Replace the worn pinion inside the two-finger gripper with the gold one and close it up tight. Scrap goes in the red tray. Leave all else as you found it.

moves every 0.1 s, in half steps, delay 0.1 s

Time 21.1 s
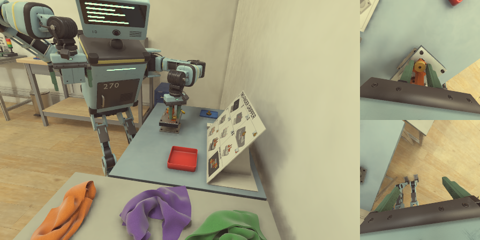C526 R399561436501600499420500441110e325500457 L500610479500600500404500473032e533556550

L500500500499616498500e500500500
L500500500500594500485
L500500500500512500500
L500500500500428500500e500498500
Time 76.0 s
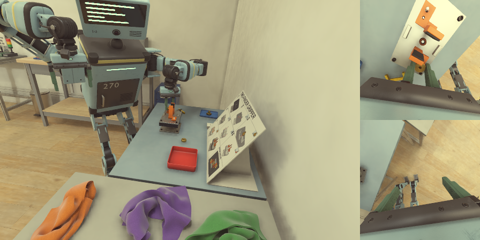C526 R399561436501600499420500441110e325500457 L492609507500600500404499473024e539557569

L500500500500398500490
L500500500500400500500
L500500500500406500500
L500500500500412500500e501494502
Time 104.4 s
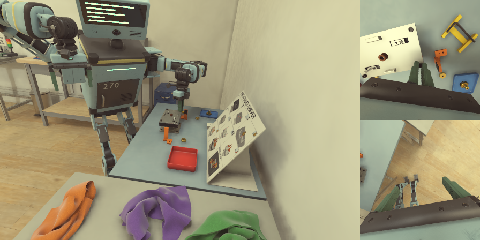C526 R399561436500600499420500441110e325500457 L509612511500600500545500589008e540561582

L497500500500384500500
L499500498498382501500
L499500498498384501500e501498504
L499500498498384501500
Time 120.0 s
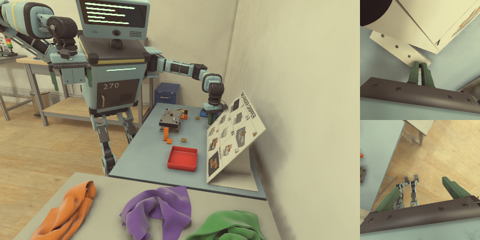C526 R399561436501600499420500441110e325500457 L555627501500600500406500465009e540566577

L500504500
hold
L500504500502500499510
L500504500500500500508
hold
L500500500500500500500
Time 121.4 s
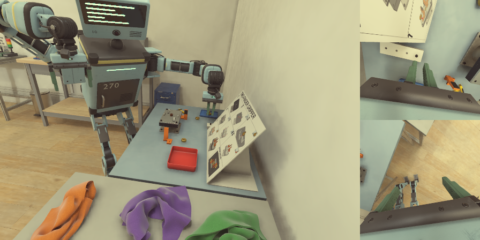C526 R399561436501600499420500441110e325500457 L551610501500600500402500519017e540559578

L421478517500586500500
L413486519500586500500
L407490518501586502500e500494510
L403492519501586502500e500492503
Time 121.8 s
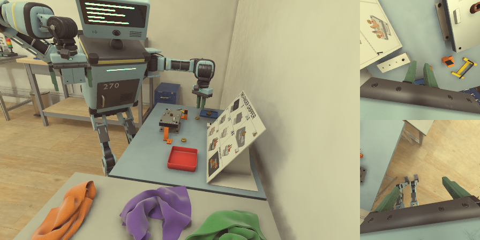C526 R399561436501600499420500441110e325500457 L535604505501600499434501575020e540558582

L404492518500586500500e500498497
L404494518500586500500e499500486
L405492520501584502500e499496483
L404492518501584502500e497496471
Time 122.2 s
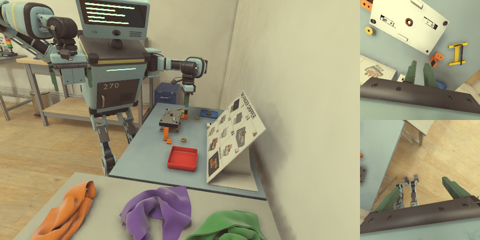C526 R399561436500600500420500441110e325500457 L514602509500600500493500600020e540557581

L407496518501586502500e497498467
L417506515500586500500e497502467
L433518513500582500500
L458536508501570502500
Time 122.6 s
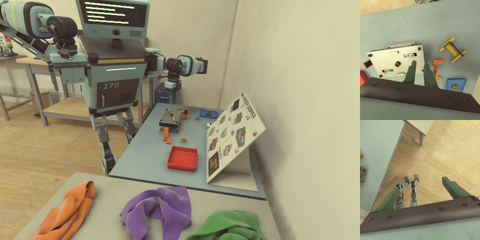C526 R399561436501600499420500441110e325499457 L494601512500600500555500584020e540556575

L484540503501552502500
L496530501500530500500
L498510501
hold
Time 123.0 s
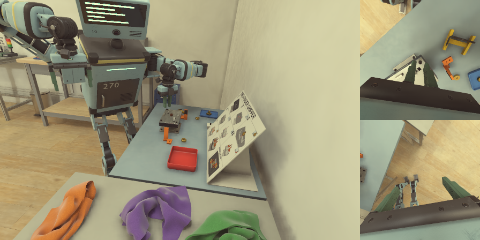C526 R399561436500600499420500441110e325500457 L488609514500600500583500555020e539561572

hold
L500514500
L501526502500492500480
L501520502500454500500
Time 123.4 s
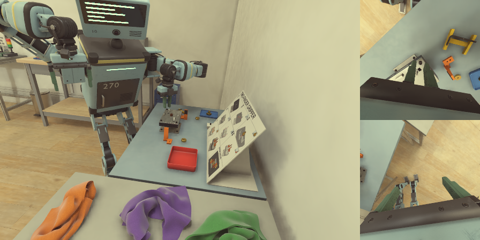C526 R399561436501600499420500441110e325500457 L488610514500600500584500555020e539561572

L500506500500412500500e501500502
L500504500500392500500
L500504500500388500500
L500504500500388500500
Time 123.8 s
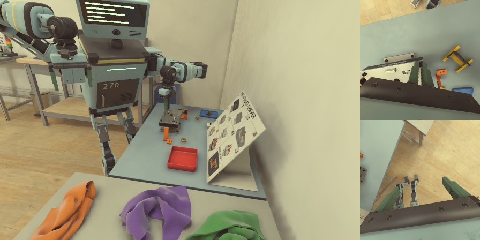C526 R399561436501600499420500441110e325500457 L488612514500600500543500590008e539562572

L500504500500386500500e501500502
L500504500498388501500
L500504500498386501500
L500504500501386502500
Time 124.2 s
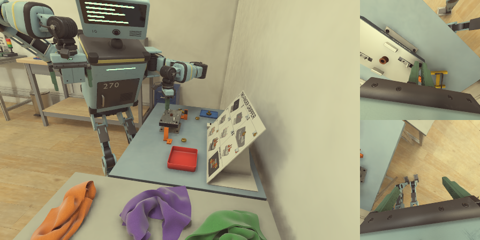C526 R399561436501600499420500441110e325499457 L489612514500600500462500593008e539563573

L500504500501388502500e499500496
L500504500500386500500
L500504500500388500500
L500504500500388500500
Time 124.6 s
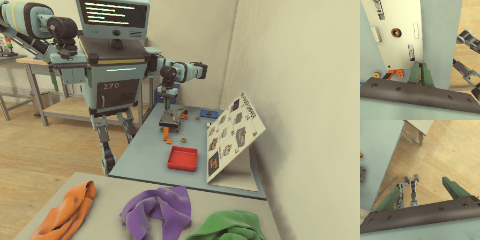C526 R399561436500600499420500441110e325500457 L489612514500600500405500533008e539563572

L500504500500386500500e500500500
L500504500500388500500
L500504500500388500500
L500504500500388500500
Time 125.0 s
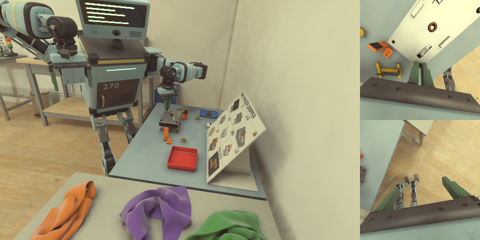C526 R399561436501600499420500441110e325500457 L489612514500600500408500461008e539563572

L498504501498386501500e500500503
L500504500498388501500
L500504500500386500500
L500504500501386502500
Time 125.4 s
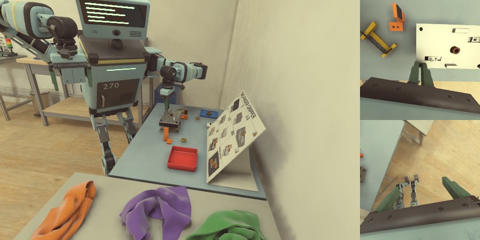C526 R399561436501600499420500441110e325500457 L489612514500600500477500403008e539564572

L500504500500404500510e500500500
L500504500500484500508
L499500498500568500500
L498500501500610500500
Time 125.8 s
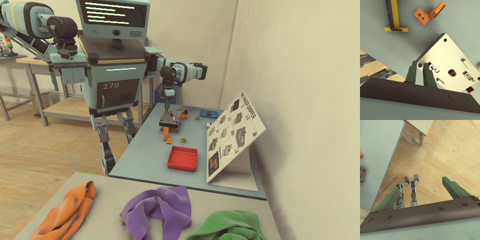C526 R399561436501600499420500441110e325500457 L489612514500600500531500405016e539564572

L500500500500618500500e501494502
L500500500500618500500
L500500500500618500500
L500500500500618500500
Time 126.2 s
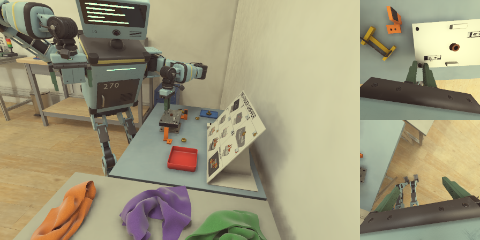C526 R399561436500600499420500441110e325500457 L488612514500600500459500409016e539564572

L500500500500616500500e500494500
L500500500502618499500
L500500500502618499500
L500500500500618500500
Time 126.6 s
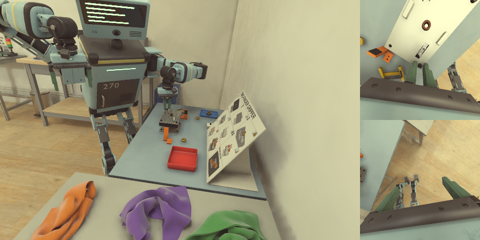C526 R399561436501600499420500441110e325500457 L488612514500600500401500485016e539563572

L500500500500618500500e500494500
L500500500500618500500
L500500500500616500500
L500500500500616500500
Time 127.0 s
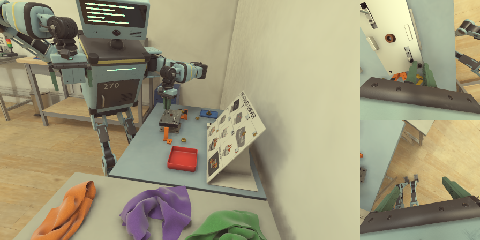C526 R399561436501600499420500441110e325500457 L488612514500600500426500567016e539563572

L500500500500616500500e500494500
L500500500502618499500
L500500500502618499500
L500502500500618500500
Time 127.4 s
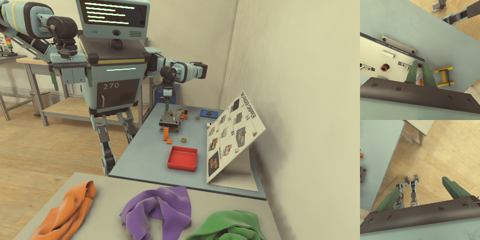C526 R399561436501600499420500441110e325500457 L488612514500600500505500600016e539562572

L500500500500618500500e501496502
L500500500500618500500
L500500500500618500500
L500500500500616500500e500496500
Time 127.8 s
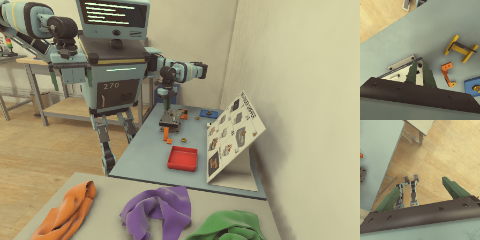C526 R399561436501600499420500441110e325500457 L488612514500600500581500559016e539562572

L500500500500618500500
L500500500500618500500
L500500500500600500484
L501500502500520500500e501496504
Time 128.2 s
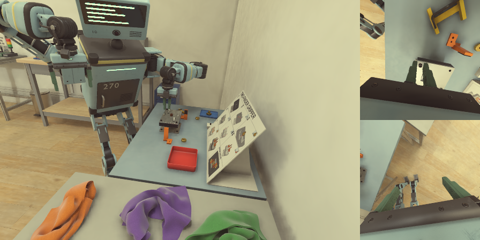C526 R399561436501600499420500441110e325500457 L488612514500600500597500476016e539562572

L500500500500432500500
L500500500500390500500
L498500501498382501500e500500500
L498500501500382500500
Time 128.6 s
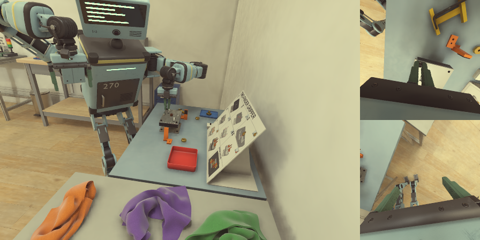C526 R399561436501600499420500441110e325500457 L489612514500600500600500491008e539562572

L498500501501382502500
L498500501500384500500
L498500501500382500500e499498498
L498500501500382500500
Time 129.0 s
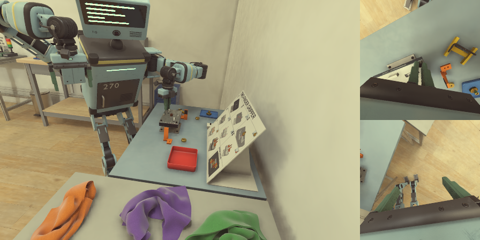C526 R399561436501600499420500441110e325500457 L489612514500600500561500579008e539563572

L498500501498382501500
L498500501498382501500
L498500501500382500500e501498502
L497500500501384502500
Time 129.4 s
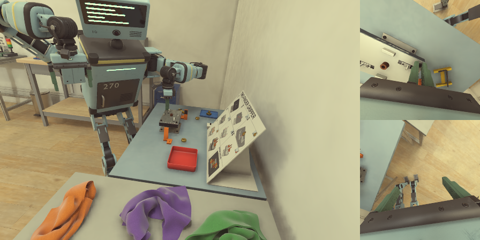C526 R399561436500600499420500441110e325500457 L489612514500600500477500597008e539563573

L497500500501382502500
L499500498498382501500
L499500498498382501500e500498500
L499500498500382500500
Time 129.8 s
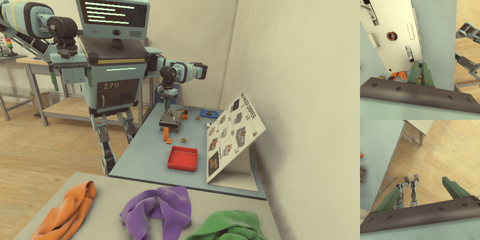C526 R399561436500600499420500441110e325500457 L489612514500600500410500545008e539564572

L500500500500384500500
L500500500498382501500
L500500500498382501500e498498501
L500500500500382500500
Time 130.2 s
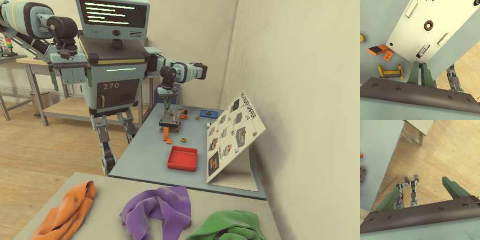C526 R399561436501600499420500441110e325500457 L488612514500600500409500459008e539564572

L500500500500382500500
L500500500500384500500
L500500500500382500500e500498500
L500500500500382500500
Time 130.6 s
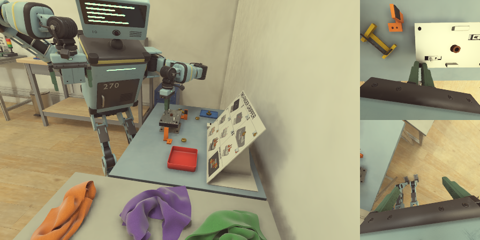C526 R399561436501600499420500441110e325500457 L488612514500600500474500403008e539564572

L500500500500390500500
L500500500500432500500
L500500500500476500500
L500500500500496500500
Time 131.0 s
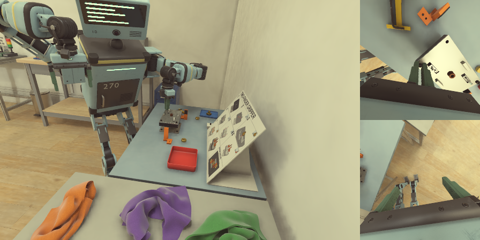C526 R399561436501600499420500441110e325500457 L488612514500600500546501411008e539564572

hold
hold
L500500500500550500510
L500500500500598500508e501494502
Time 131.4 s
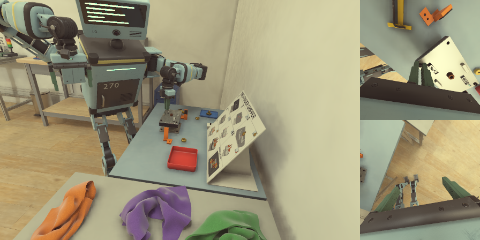C526 R399561436501600499420500441110e325500457 L488612514500600500547500412008e539565572

L500500500500616500500
L500500500500618500500
L500502500500618500500e501498502
L500500500500618500500
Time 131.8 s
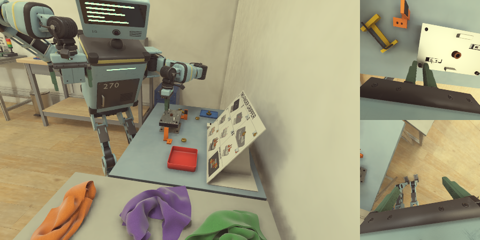C526 R399561436501600499420500441110e325500457 L488612514500600500469500405016e539564572

L500500500500616500500
L500500500500618500500e500496500
L500500500500618500500
L500500500500618500500
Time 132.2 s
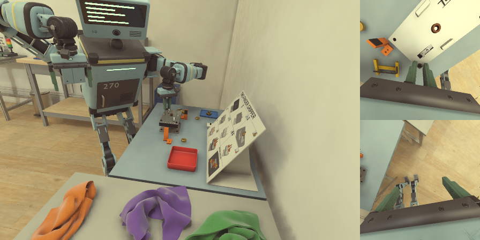C526 R399561436501600499420500441110e325500457 L488612514500600500407500463016e539563572

L500500500500616500500
L500500500500616500500e500494500
L500500500500616500500
L500500500500618500500
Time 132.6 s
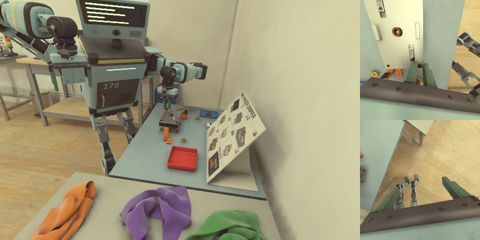C526 R399561436501600499420500441110e325500457 L488612514500600500413500549016e539563572

L500500500500620500500
L500500500500618500500e501494502
L500500500499618498500
L500500500499618498500
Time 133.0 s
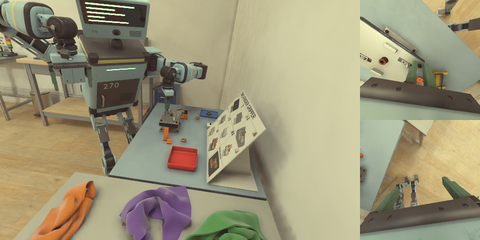C526 R399561436501600499420500441110e325500457 L488612514499600500483500598016e539563573

L500502500500618500500
L500500500500618500500e501494502
L500500500500616500500
L500500500500616500500
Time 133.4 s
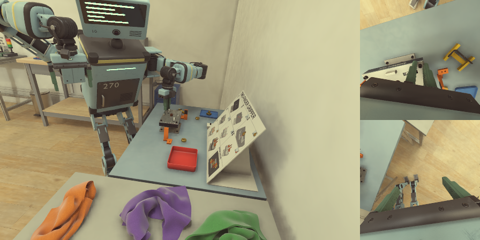C526 R399561436500600499420500441110e325500457 L488612514500600500566500575016e539562573

L500500500500618500500
L500500500500618500500e500496497
L500500500500618500500
L500500500500602500484
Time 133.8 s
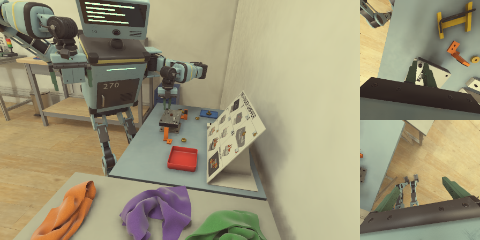C526 R399561436500600499420500441110e325500457 L488612514500600500600500497016e539562572

L500498500499520498500
L500500500500430500500e500496500
L500500500500390500500
L498500501500382500500
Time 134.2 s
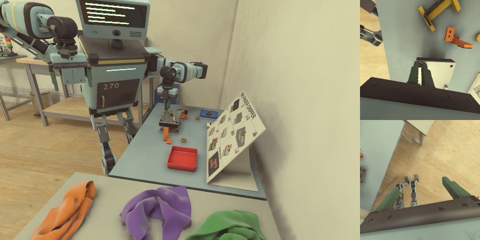C526 R399561436501600499420500441110e325500457 L488612514500600500598500480009e539562572

L498500501500384500500
L498500501500382500500e500498500
L498500501500382500500
L498500501500382500500
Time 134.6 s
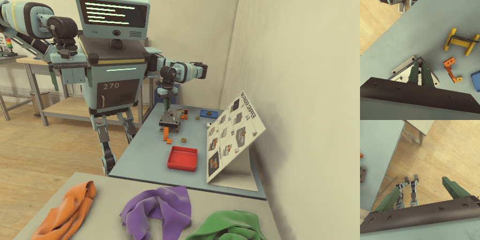C526 R399561436500600499420500441110e325500457 L489612514500600500584500555009e539562572

L498500501498382501500
L498500501498384501500e501498504
L498500501500382500500
L498500501501382502500
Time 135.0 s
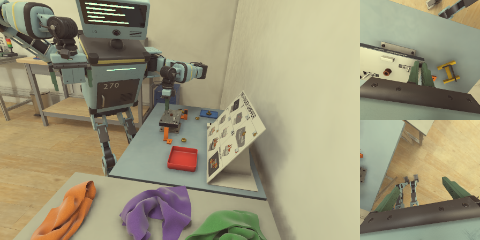C526 R399561436500600499420500441110e325500457 L489612514500600500511500599009e539563573

L497500500501384502500
L497500500500382500500e500498497
L499500498500382500500
L499500498498382501500
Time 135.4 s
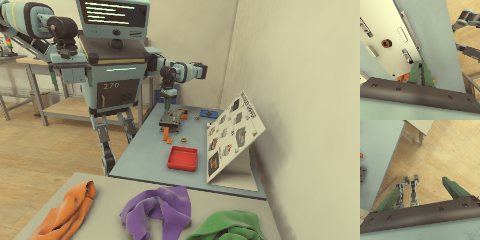C526 R399561436500600499420500441110e325500457 L489612514500600500430500572009e539563572

L500500500498382501500
L500500500498382501500e500498503
L500500500500382500500
L500500500500382500500
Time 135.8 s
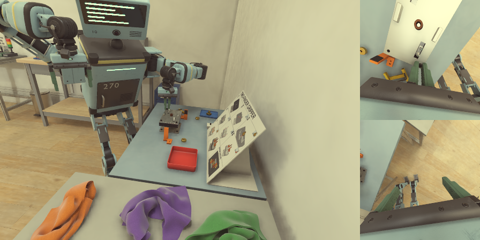C526 R399561436501600499420500441110e325500457 L488612514500600500400500491009e539563572

L500500500500382500500
L500500500500382500500e500498500
L500500500500382500500
L500500500500382500500
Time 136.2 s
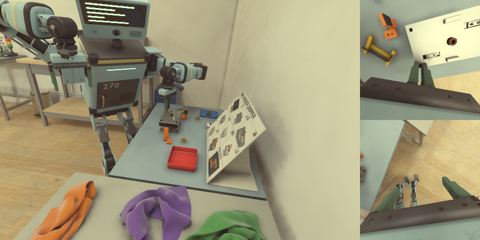C526 R399561436501600499420500441110e325500457 L488612514500600500454500411009e539564572

L500500500500382500500
L500500500500400500510e501498502
L500500500500482500507
L500500500500568500500
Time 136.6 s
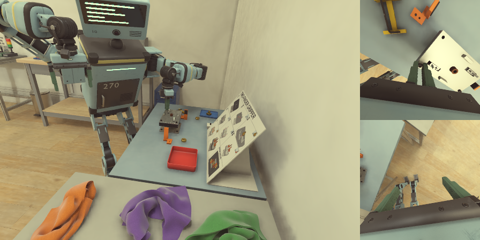C526 R399561436500600499420500441110e325500457 L488612514500600501528501404011e539564572

L500500500500608500500
L500500500500618500500e501496502
L500500500500618500500
L500500500500618500500
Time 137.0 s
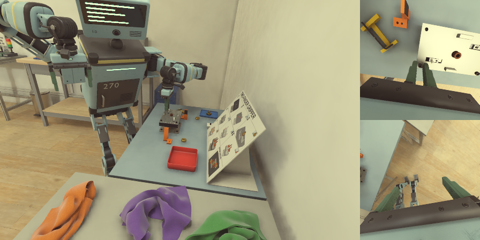C526 R399561436501600499420500441110e325500457 L488612514500600500469500405016e539564572

L500502500500618500500e501496502
L500500500500618500500
L500500500500618500500
L500500500500618500500
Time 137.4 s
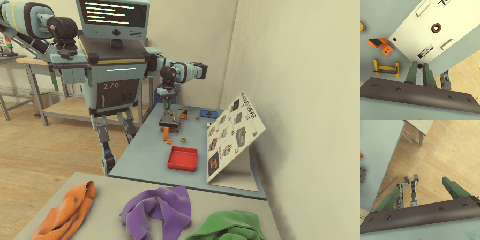C526 R399561436500600499420500441110e325500457 L488612514500600500407500463016e539563572

L500500500500616500500e500494500
L500500500500618500500
L500500500500618500500
L500500500500616500500
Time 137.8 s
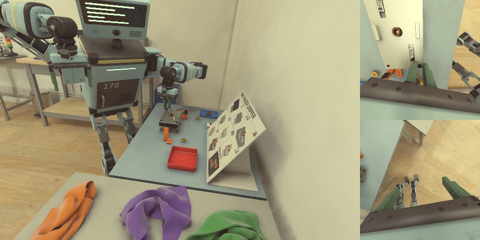C526 R399561436501600499420500441110e325500457 L488612514500600500413500549016e539563573

L500500500500618500500e501494502
L500500500500618500500
L500500500499616498500
L500500500500618500500
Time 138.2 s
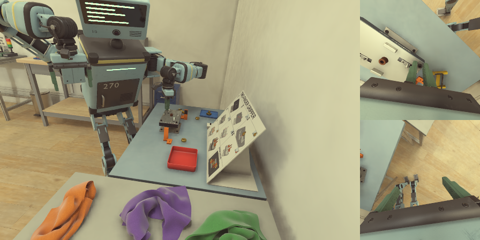C526 R399561436501600499420500441110e325500457 L488612514499600500483500599016e539563573

L500500500502618499500e500496497
L500500500500616500500
L500500500500616500500
L500502500500618500500e503496503
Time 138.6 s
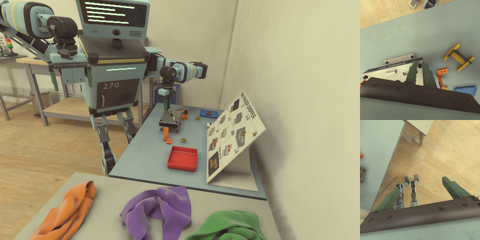C526 R399561436501600499420500441110e325500457 L488612514500600500565500576016e539562572

L500500500500620500500
L500500500500618500500
L500500500500618500500
L500500500500610500500e501496502
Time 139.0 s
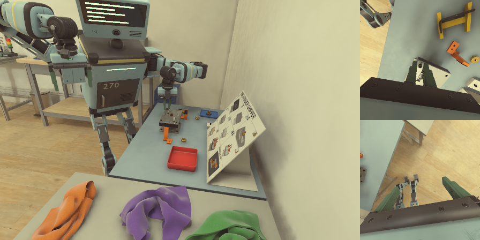C526 R399561436500600499420500441110e325500457 L488612514500600500600500497016e539562572

L500500500500568500500
L500500500500524500500
hold
hold
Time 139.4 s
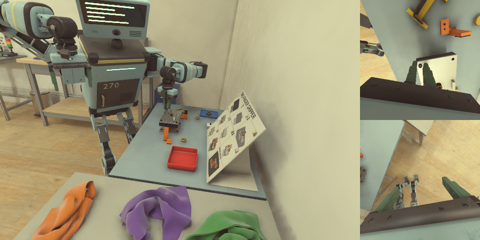C526 R399561436501600499420500441110e325500457 L488612514500600500585500447016e539562572

L500500500500450500484
L500500500500402500500
L500500500500384500500
L500500500500382500500e501498502
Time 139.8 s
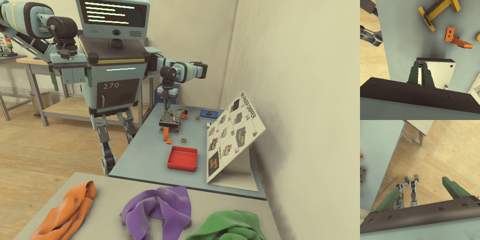C526 R399561436501600499420500441110e325500457 L488612514500600500595500470009e539562572

L500500500500382500500
L498500501500382500500
L498500501500382500500
L498500501500382500500e501496502
